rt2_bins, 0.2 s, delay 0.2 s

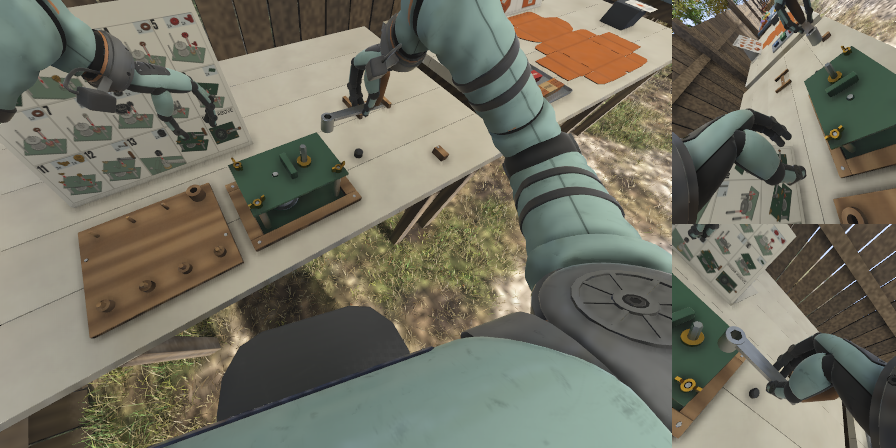R 510 -189 189, 0 0 -100, 97 23 0, 13, tips 13 25 105, 20 50 105, 6 50 105. L 542 111 170, 0 0 -100, -58 81 0, 39, tips 12 -13 105, 20 -65 106, 5 -65 105. Base. Camera 151 -21 457, 43 -17 -89, -28 -96 5

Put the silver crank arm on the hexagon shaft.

0 128 140 127 128 128 128 255 128 128 128 128 128 128 128 128 128 128 128 128 128 128 128 132 128 128 128 128 128 128 128 128 128 128 128 128
